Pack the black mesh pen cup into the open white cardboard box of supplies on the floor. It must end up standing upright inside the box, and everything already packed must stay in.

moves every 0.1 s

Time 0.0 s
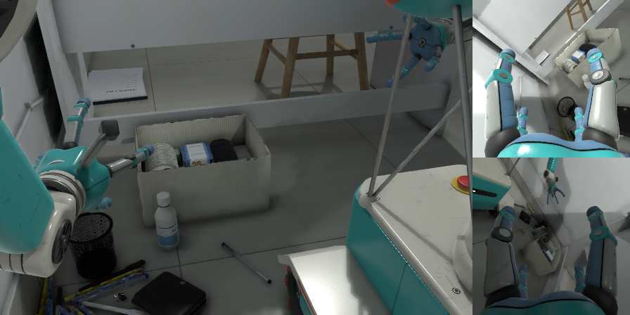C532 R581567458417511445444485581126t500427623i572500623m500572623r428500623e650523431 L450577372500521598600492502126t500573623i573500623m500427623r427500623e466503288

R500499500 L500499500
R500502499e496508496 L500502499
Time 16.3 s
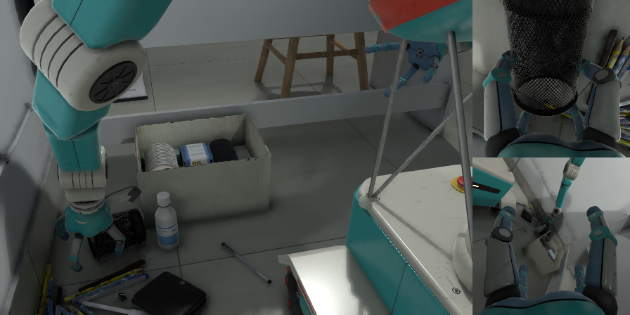C532 R581573458417511445444485581126t500427623i572500623m500572623r428500623e645535425 L426643400481596520596523483094t500555624i570500623m500447623r447500623e460533354

hold
hold
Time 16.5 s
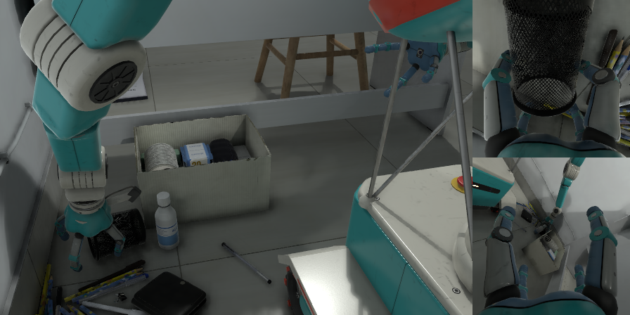C532 R581573458417511445444485581126t500427623i572500623m500572623r428500623e645535425 L426643400481596520596523483093t500553624i570500623m500447623r447500623e460533354

L498490498500502503500
L495482496499504506500
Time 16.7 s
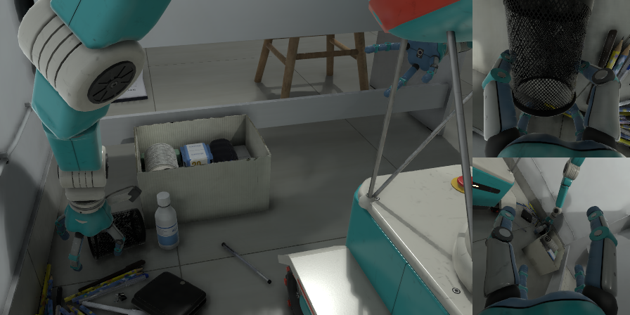C532 R581573458417511445444485581126t500427623i572500623m500572623r428500623e645535425 L426642400480596521595524481093t500553624i571500623m500447623r447500623e459533352

L493478495499505508500e484488478
L494479497499506509500
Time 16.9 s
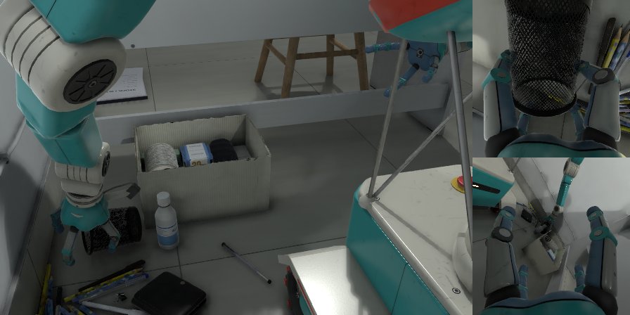C532 R581573458417511445444485581126t500427623i572500623m500572623r428500623e645535425 L425638399475595521593529478092t500553624i571500623m500447623r447500623e456530348

L496483499498508511500
L498487502498509513500
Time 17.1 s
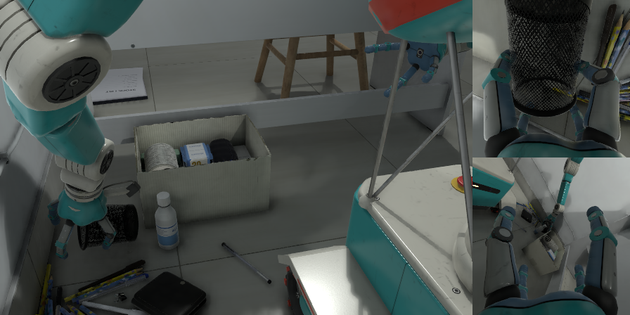C532 R581573458417511445444485581126t500427623i572500623m500572623r428500623e645535425 L424634399469593521589536472092t500553624i571500623m500447623r447500623e455529344

L499490504498509514500
L500492504498509515500
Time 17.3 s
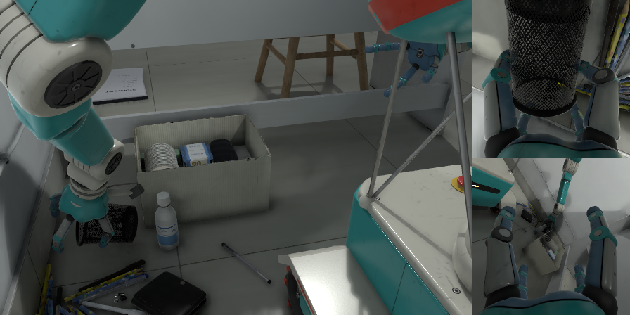C532 R581573458417511445444485581126t500427623i572500623m500572623r428500623e645535425 L423632400461590521583544465092t500553624i571500623m500447623r447500623e456530342

L500492505498510515500
L500492504498510515500
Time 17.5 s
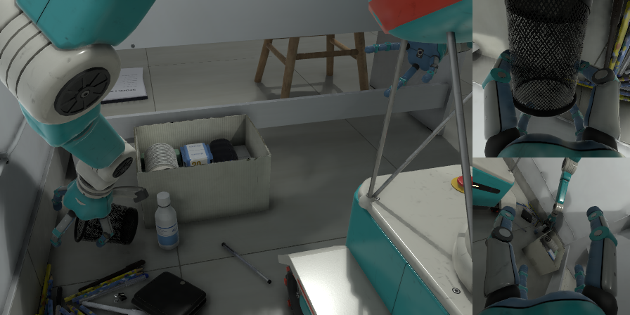C532 R581573458417511445444485581126t500427623i572500623m500572623r428500623e645535425 L423631401453585523574552458092t500553624i571500623m500447623r447500623e457531342

L500492504498510515500
L501492504498510515500
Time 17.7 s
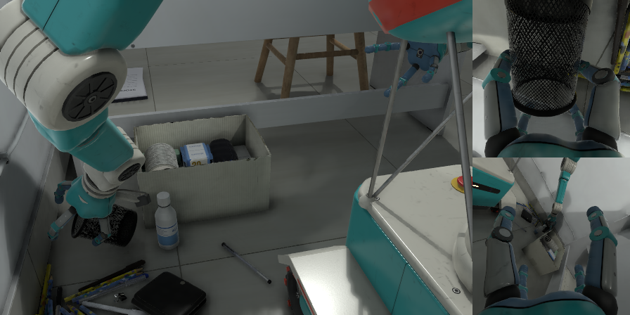C532 R581573458417511445444485581126t500427623i572500623m500572623r428500623e645535425 L423629402446580526565559452092t500553624i571500623m500447623r447500623e459532341

L500492504498510515500
L500493504498510515500
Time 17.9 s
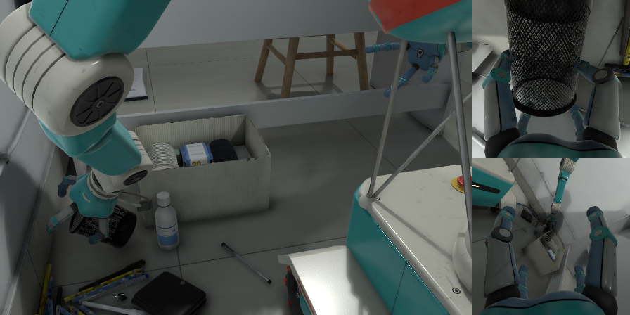C532 R581573458417511445444485581126t500427623i572500623m500572623r428500623e645535425 L423628403439574529554565447092t500553624i571500623m500447623r447500623e460533340

L500493504498510515500
L500492505498510515500
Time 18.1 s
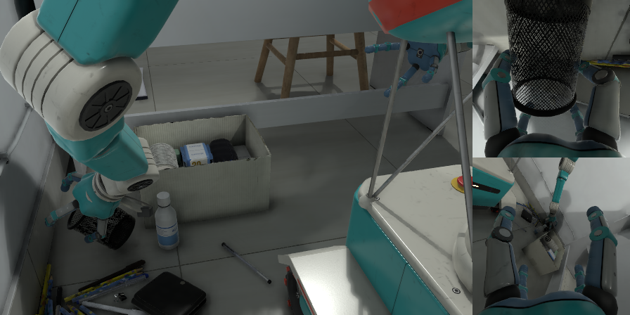C532 R581573458417511445444485581126t500427623i572500623m500572623r428500623e645535425 L423626404434568532543569442092t500553624i571500623m500447623r447500623e462535341

L500492504498510515500
L500492504498510515500
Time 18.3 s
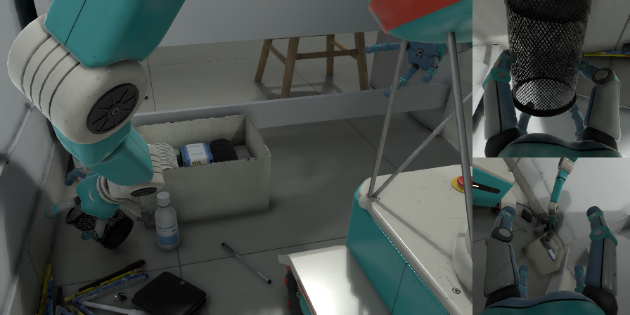C532 R581573458417511445444485581126t500427623i572500623m500572623r428500623e645535425 L423625405429561536530572438092t500553624i571500623m500447623r447500623e463536341

L500492504498510515500
L500494504498510515500e504503508
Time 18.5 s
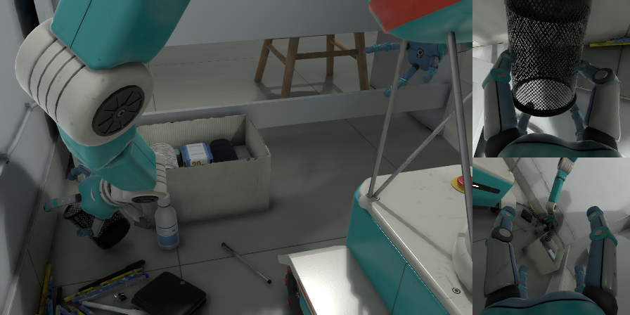C532 R581573458417511445444485581126t500427623i572500623m500572623r428500623e645535425 L423623406426553541517574435092t500553624i571500623m500447623r447500623e464537341

L500500502498509515500
L499505502498508514500
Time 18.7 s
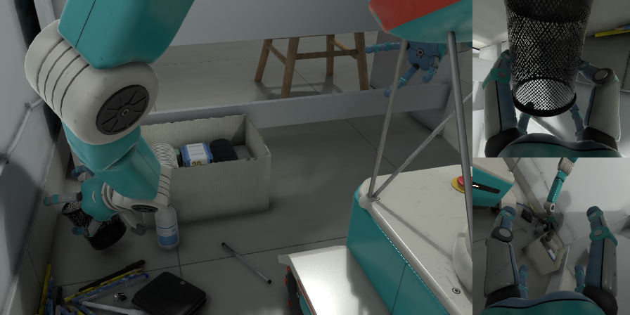C532 R581573458417511445444485581126t500427623i572500623m500572623r428500623e645535425 L422623407423545546504574433092t500553624i571500623m500447623r447500623e466538344

L500508500498507510500
L500506500499505507500
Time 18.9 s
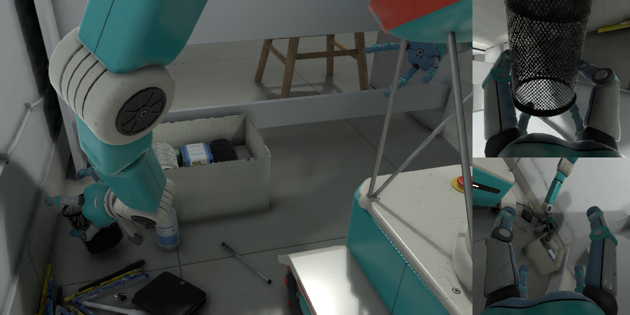C532 R581573458417511445444485581126t500427623i572500623m500572623r428500623e645535425 L422625407423540549494573432092t500553624i571500623m500447623r447500623e469540347

hold
L501500500
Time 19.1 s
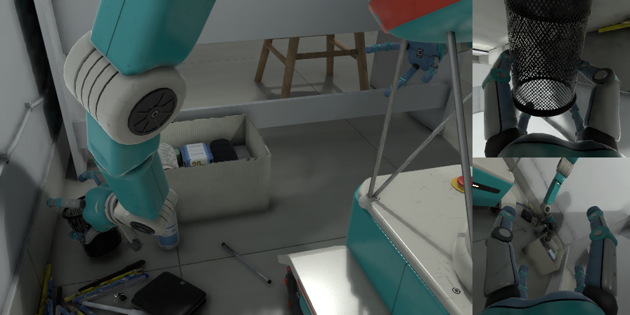C532 R581573458417511445444485581126t500427623i572500623m500572623r428500623e645535425 L422626407423538551490572431092t500553624i571500623m500447623r447500623e471541349

L500499500500500500500
hold
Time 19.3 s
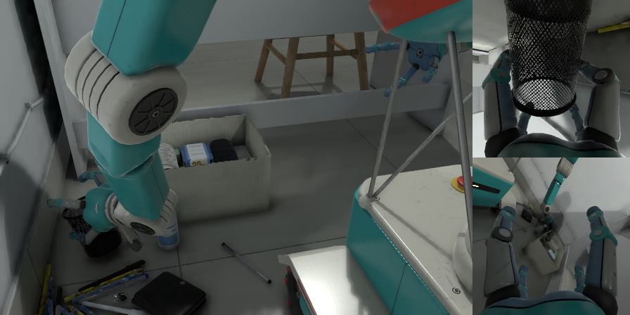C532 R581573458417511445444485581126t500427623i572500623m500572623r428500623e645535425 L422626407422538551490572431092t500553624i571500623m500447623r447500623e471541350

L500498500
hold
hold
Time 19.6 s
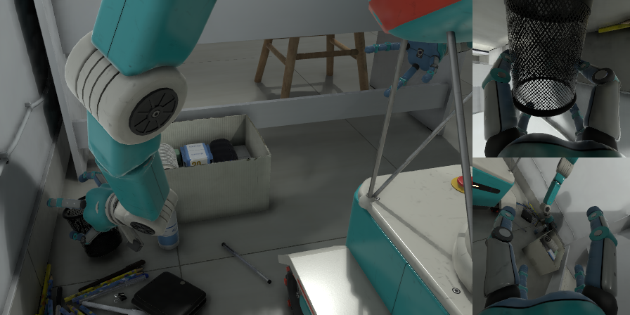C532 R581573458417511445444485581126t500427623i572500623m500572623r428500623e645535425 L422626407423538551490572431092t500553624i571500623m500447623r447500623e471541349

L500502500
L500505500
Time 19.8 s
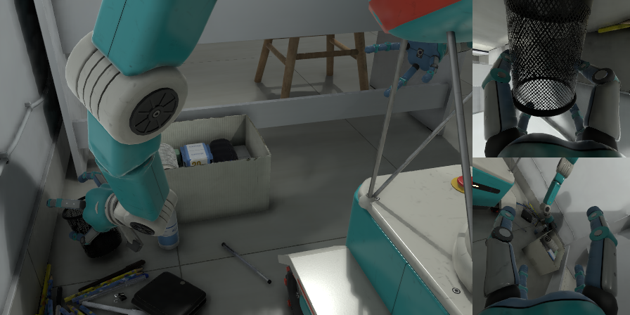C532 R581573458417511445444485581126t500427623i572500623m500572623r428500623e645535425 L422627407422538551490572431092t500553624i571500623m500447623r447500623e472541350

L503505499
L505503497
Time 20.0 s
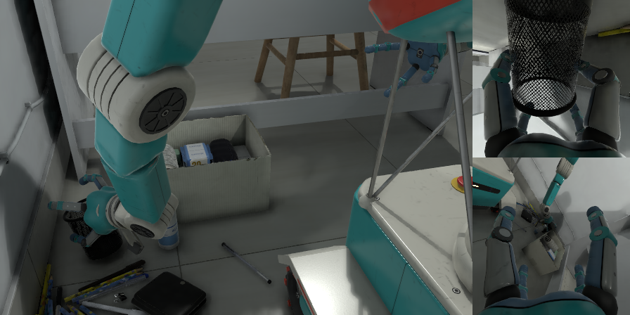C532 R581573458417511445444485581126t500427623i572500623m500572623r428500623e645535425 L423628407422538551490572431092t500552624i571500623m500447623r447500623e473542352

L506502496
L507502496
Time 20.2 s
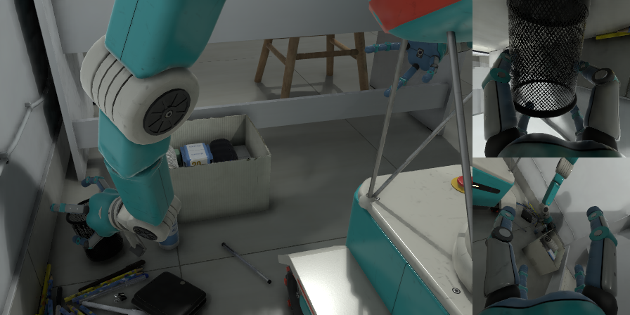C532 R581573458417511445444485581126t500427623i572500623m500572623r428500623e645535425 L424629406422538551490572431092t500552623i571500623m500447623r447500623e474542352

L507502496
L507502497
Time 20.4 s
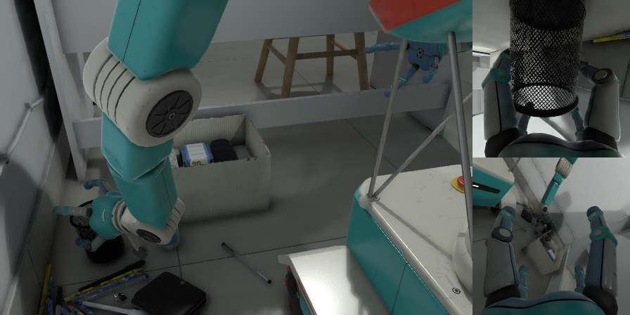C532 R581573458417511445444485581126t500427623i572500623m500572623r428500623e645535425 L425629406423538551490572431092t500552623i571500623m500447623r447500623e475542351

hold
hold
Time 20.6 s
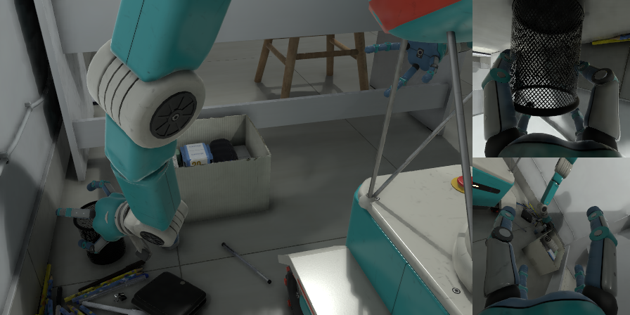C532 R581573458417511445444485581126t500427623i572500623m500572623r428500623e645535425 L426630405423538551490572431091t500551624i572500623m500447623r447500623e476543351

hold
Lt500499502i508500497r495500500
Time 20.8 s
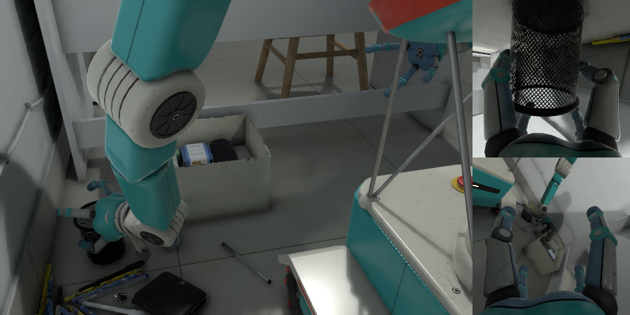C532 R581573458417511445444485581126t500427623i572500623m500572623r428500623e645535425 L426630405422538551490572431091t500551624i572500622m500447623r447500623e476543351

Lt500497502
Lt500495502i508500496
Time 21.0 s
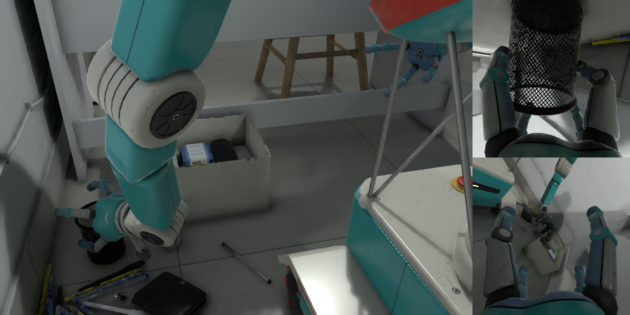C532 R581573458417511445444485581126t500427623i572500623m500572623r428500623e645535425 L426630405423538551490572431090t500550625i578500620m500447623r443500623e476543351

Lt500497502i505500497r496500500
Lt500501501
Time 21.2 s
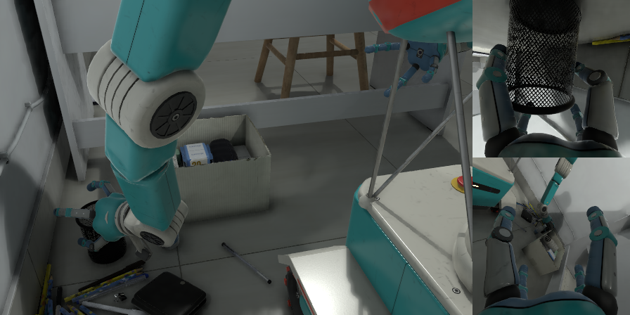C532 R581573458417511445444485581126t500427623i572500623m500572623r428500623e645535425 L426630405423538551490572431088t500548626i581500618m500447623r442500623e476543351

Lt500506500i501500499r497500500
Lt500510499i499500500r497500500
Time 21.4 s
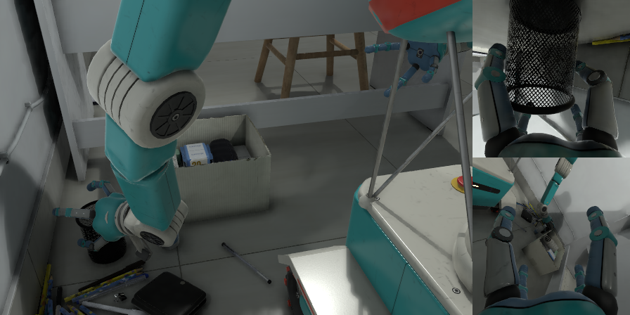C532 R581573458417511445444485581126t500427623i572500623m500572623r428500623e645535425 L426630405423538551490572431091t500551626i581500618m500447623r440500623e476543351

Lt500510499i499500501r497500500
Lt500509498i499500501r497500500
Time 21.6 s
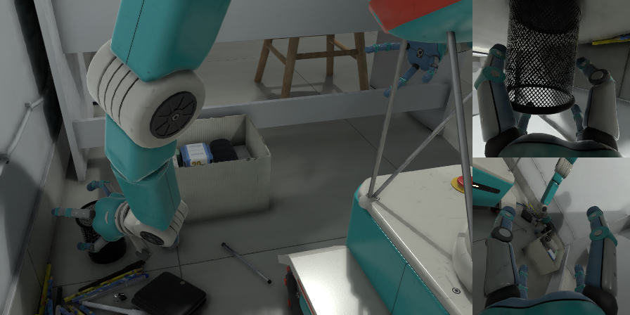C532 R581573458417511445444485581126t500427623i572500623m500572623r428500623e645535425 L426630405423538551490572431098t500558626i581500618m500447623r438500623e475543351

Lt500507499r497500500
Lt500506499i500500501
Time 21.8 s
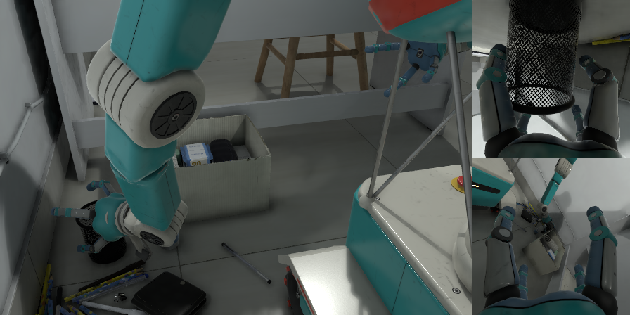C532 R581573458417511445444485581126t500427623i572500623m500572623r428500623e645535425 L426630405423538551490572431102t500562625i580500619m500447623r437500623e475543351

hold
L502498499t500504499
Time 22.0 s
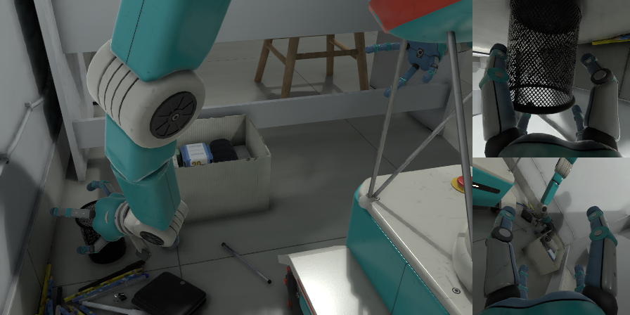C532 R581573458417511445444485581126t500427623i572500623m500572623r428500623e645535425 L426630405423538551490572431105t500565624i581500619m500447623r436500623e475543351

L510495495t500504499
L516490491500500499500t500504499
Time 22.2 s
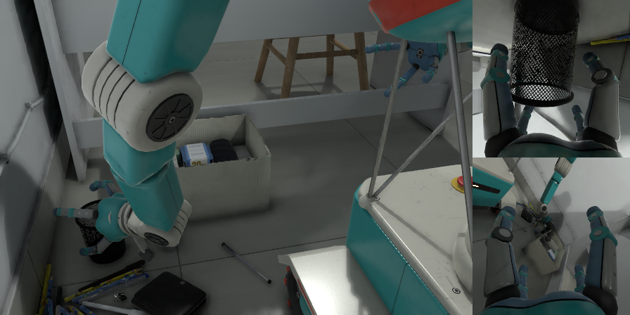C532 R581573458417511445444485581126t500427623i572500623m500572623r428500623e645535425 L429629404423538551491572431107t500567624i581500619m500447623r436500623e475543349

L514480492497500496500t500503499
L507471495495501494500t500503499
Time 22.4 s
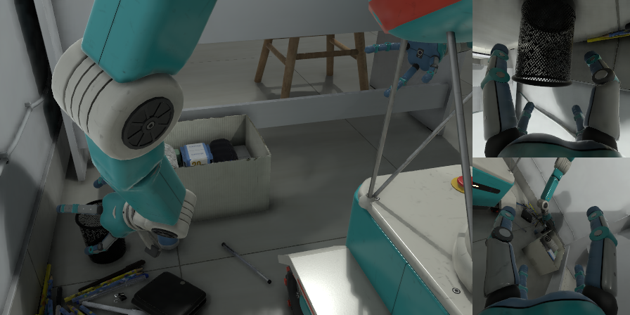C532 R581573458417511445444485581126t500427623i572500623m500572623r428500623e645535425 L432624402424542549493570429109t500569623i581500619m500447623r436500623e471540342

L503468498494501492500t500503500
L502471500492501489500t500502500e469474479
